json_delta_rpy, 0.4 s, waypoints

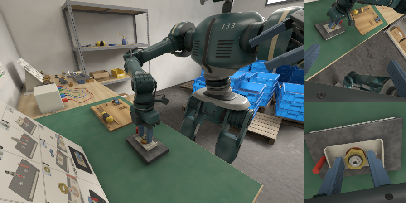R 482 -12 51, 1 -3 -100, -4 100 -3, 37. L 284 230 350, 34 -77 -55, -75 -57 34, 110. Base. Camera 716 337 388, -56 -72 -42, -78 63 -3

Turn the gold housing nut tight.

{"right": {"position": {"x": 0.3, "y": -0.1, "z": -0.1}, "rotation": {"roll": 0.0, "pitch": 0.0, "yaw": 8.0}, "grip": 0.00}, "left": {"position": {"x": 0.0, "y": 0.1, "z": 0.0}}, "base": {"forward": -0.1, "left": -0.1, "turn_left": 0.0}}
